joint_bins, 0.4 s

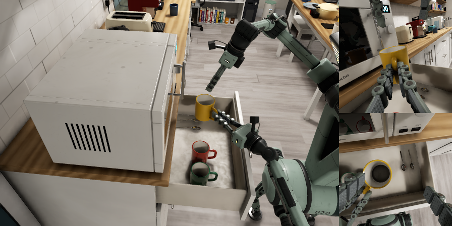R joints 123 29 -92 88 -81 101 79, 589 -114 1072, 32 -12 -94, -36 -93 0, 116. L joints 49 48 -56 130 -164 28 51, 563 -19 982, 67 -74 0, -74 -67 0, 10. Torso joints 280. Camera 684 713 1631, 7 -74 -67, -99 -11 1

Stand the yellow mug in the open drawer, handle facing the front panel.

125 103 127 110 129 129 145 254 128 128 128 128 128 128 128 0 128
